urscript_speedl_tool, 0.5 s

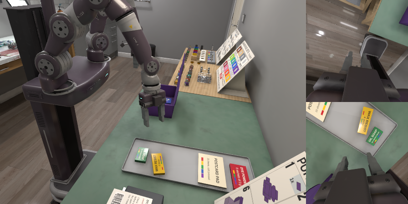R 26 462 633, 11 98 -17, -86 1 -51, 60. L -91 449 1227, 0 100 -1, -12 -1 -99, 28. Base. Camera 574, 2 51 86, 100 -5 0

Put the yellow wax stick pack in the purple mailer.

speedl(in_tool([0.180, 0.086, 0.109, -0.15, 0.00, 0.73]), a=5) # right
rq_move(92) # right
speedl(in_tool([0.000, 0.001, 0.000, 0.00, 0.00, 0.00]), a=5) # left
rq_move(178) # left
set_base([0.000, 0.000, 0.000])
